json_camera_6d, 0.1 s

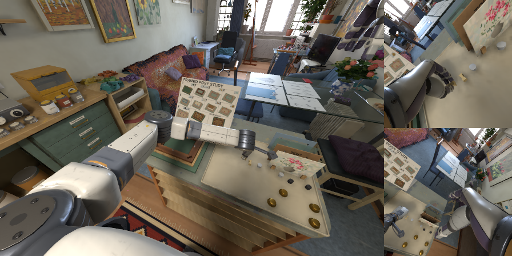R 373 -182 292, 0 75 66, 42 -60 68, 96, tips 15 -12 123, 21 106 124, 4 106 125, -13 107 122, -28 104 102. L 271 144 658, 0 75 66, -61 52 -60, 6, tips 15 -36 124, 23 -56 125, 7 -57 125, -10 -41 57, -21 -40 52. Base. Head 25 41. Camera 599, 0 -75 -66
{"right": {"position": [0.373, -0.182, 0.292], "rotation": [-0.908, -0.278, 0.315, 0.420, -0.599, 0.682], "gripper": 0.096, "thumb": [0.015, -0.012, 0.123], "index": [0.021, 0.106, 0.124], "middle": [0.004, 0.106, 0.125], "ring": [-0.013, 0.107, 0.122], "little": [-0.028, 0.104, 0.102]}, "left": {"position": [0.271, 0.144, 0.658], "rotation": [0.794, 0.403, -0.455, -0.607, 0.525, -0.596], "gripper": 0.006, "thumb": [0.015, -0.036, 0.124], "index": [0.023, -0.056, 0.125], "middle": [0.007, -0.057, 0.125], "ring": [-0.010, -0.041, 0.057], "little": [-0.021, -0.040, 0.052]}, "base": [0.000, 0.000, 0.000], "head": [0.433, 0.720]}

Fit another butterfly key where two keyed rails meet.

{"right": {"position": [0.373, -0.182, 0.292], "rotation": [-0.907, -0.278, 0.315, 0.420, -0.599, 0.682], "gripper": 0.096, "thumb": [0.015, -0.012, 0.123], "index": [0.021, 0.106, 0.124], "middle": [0.004, 0.106, 0.125], "ring": [-0.013, 0.107, 0.122], "little": [-0.028, 0.104, 0.102]}, "left": {"position": [0.250, 0.111, 0.652], "rotation": [0.773, 0.421, -0.475, -0.635, 0.510, -0.580], "gripper": 0.000, "thumb": [0.017, -0.049, 0.120], "index": [0.022, -0.050, 0.123], "middle": [0.006, -0.050, 0.122], "ring": [-0.010, -0.042, 0.056], "little": [-0.021, -0.041, 0.052]}, "base": [0.000, 0.000, 0.000], "head": [0.433, 0.720]}
